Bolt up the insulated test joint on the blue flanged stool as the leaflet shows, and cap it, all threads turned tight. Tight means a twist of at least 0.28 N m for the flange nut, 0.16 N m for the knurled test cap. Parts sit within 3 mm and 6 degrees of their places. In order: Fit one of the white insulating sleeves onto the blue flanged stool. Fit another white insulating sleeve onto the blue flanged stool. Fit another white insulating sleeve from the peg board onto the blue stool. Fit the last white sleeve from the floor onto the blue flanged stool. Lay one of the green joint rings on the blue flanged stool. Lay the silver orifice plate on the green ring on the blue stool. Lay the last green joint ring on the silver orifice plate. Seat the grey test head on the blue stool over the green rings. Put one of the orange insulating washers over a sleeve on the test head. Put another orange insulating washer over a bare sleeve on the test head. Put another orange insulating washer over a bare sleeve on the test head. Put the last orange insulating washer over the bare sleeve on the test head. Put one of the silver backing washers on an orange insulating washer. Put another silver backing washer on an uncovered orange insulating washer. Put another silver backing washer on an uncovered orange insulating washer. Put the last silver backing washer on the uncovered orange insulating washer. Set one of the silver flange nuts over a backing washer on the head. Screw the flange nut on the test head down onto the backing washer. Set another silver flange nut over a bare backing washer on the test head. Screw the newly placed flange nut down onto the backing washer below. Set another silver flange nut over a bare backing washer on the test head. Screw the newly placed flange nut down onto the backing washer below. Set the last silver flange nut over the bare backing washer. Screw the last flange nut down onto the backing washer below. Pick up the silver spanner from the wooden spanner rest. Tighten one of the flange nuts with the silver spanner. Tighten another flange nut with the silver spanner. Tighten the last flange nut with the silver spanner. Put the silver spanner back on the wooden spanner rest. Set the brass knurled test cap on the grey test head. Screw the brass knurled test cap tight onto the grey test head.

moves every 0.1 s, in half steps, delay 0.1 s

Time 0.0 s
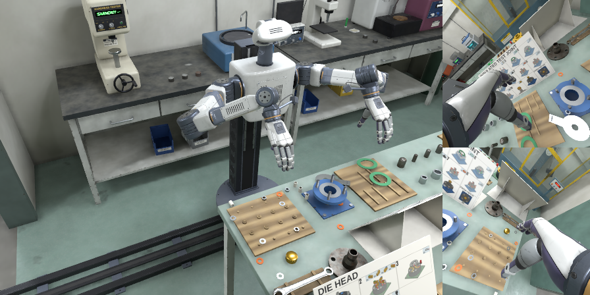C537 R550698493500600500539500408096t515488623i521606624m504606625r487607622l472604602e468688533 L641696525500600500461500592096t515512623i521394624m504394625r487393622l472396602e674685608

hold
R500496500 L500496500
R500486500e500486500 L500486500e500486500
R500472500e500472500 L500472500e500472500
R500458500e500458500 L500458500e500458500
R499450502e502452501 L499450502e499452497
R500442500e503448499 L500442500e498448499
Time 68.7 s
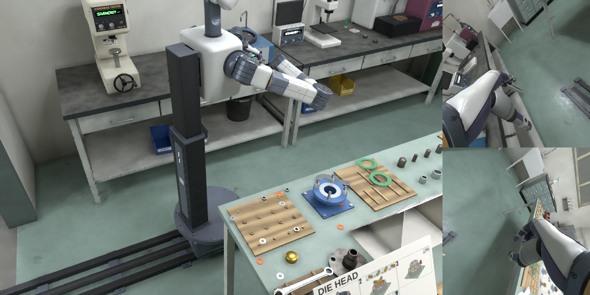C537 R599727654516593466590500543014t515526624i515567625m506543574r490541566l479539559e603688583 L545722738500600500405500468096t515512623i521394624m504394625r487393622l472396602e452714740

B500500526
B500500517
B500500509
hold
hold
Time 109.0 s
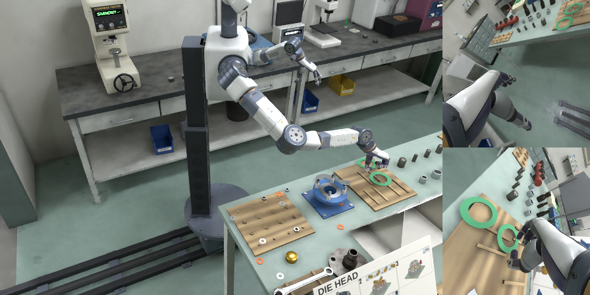C537 R668759540505597476597500522016t517524606i517567608m506543574r490540566l479539559e564700521 L617723683500600500405500530096t515512623i521394624m504394625r487393622l472396602e542715740

Ri500498499m500500499r500500499
Ri500502500m500500501r500500501
hold
hold
R499516497
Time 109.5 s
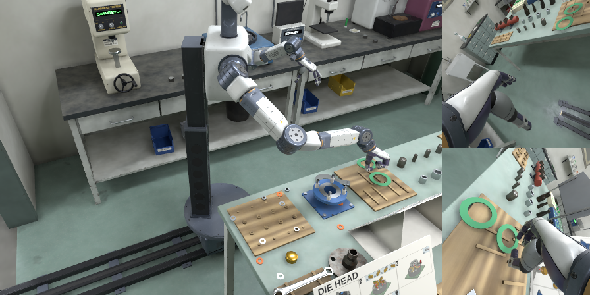C537 R668759540505597476597500522013t517527606i517567607m506543574r490540567l479539559e564700521 L617723683500600500405500530096t515512623i521394624m504394625r487393622l472396602e542715740

R499534493
R501554489r500500499
R502560486
R502556487
R503542490
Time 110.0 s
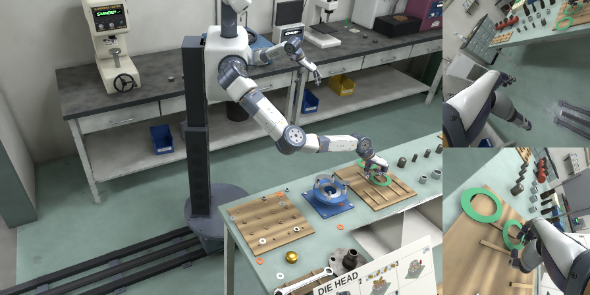C537 R668770537505597476597500522013t517527606i517567607m506543575r490540566l479539559e564704525 L617723683500600500405500530096t515512623i521394624m504394625r487393622l472396602e542715740

R501522494
hold
hold
R500502500t501504500i500495500
hold
Ri501495500
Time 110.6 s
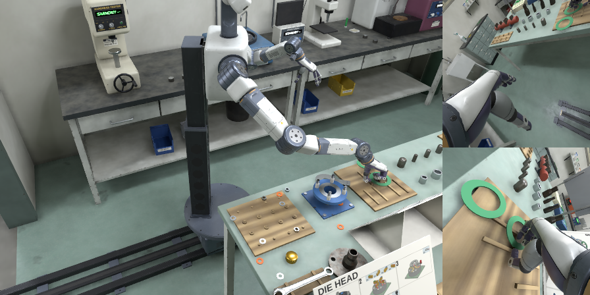C537 R668773537505597476597500522010t517529606i517565608m506543575r490540566l479539559e565705526 L616723683500600500405500530096t515512623i521394624m504394625r487393622l472396602e542715740

Rt500502500i500495500
Ri500495500
Rt500502500i500495500
Rt501503501i501495500
Rt501500500i500499499
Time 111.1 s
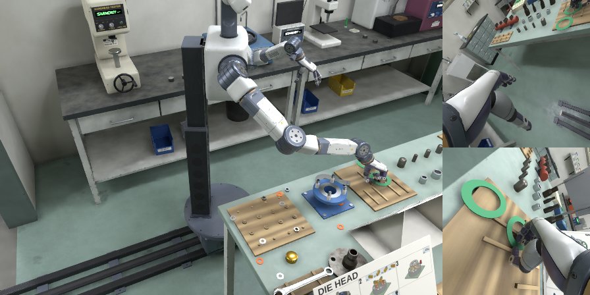C537 R668773537505597476597500522004t517532606i518559608m506543575r490540566l479539559e565705526 L616723683500600500405500530096t515512623i521394624m504394625r487393622l472396602e542715740

Rt501502499i501497498m500500498r500500499l500500499
Rt501505497i501495496m500500497r500500497l501500497
Ri501494497m500500497
Rt500506497i501492496m500500497r500500497l501501497
Rm500500497r500500497
